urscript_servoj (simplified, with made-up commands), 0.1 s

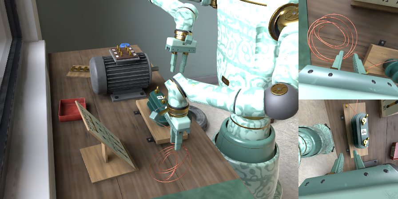R joints 107 27 -104 135 101 -87 41, 346 -53 201, 17 14 -98, 98 7 19, 30. L joints 69 49 -80 105 99 -99 -93, 457 233 69, 0 -1 -100, 0 -100 1, 30. Torso joints 294. Base. Camera 789 1014 716, -25 -83 -49, -96 29 0
right: servoj([1.8746, 0.4727, -1.8177, 2.3576, 1.7604, -1.5204, 0.7153])
right: rq_move(185)
left: servoj([1.2057, 0.8517, -1.3918, 1.8393, 1.7225, -1.7286, -1.6316])
left: rq_move(184)
set_torso([0.294])
set_base([0.000, 0.000, 0.0000])

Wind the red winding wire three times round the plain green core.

left: servoj([1.1911, 0.8639, -1.3952, 1.8727, 1.7059, -1.7339, -1.7353])
left: rq_move(186)
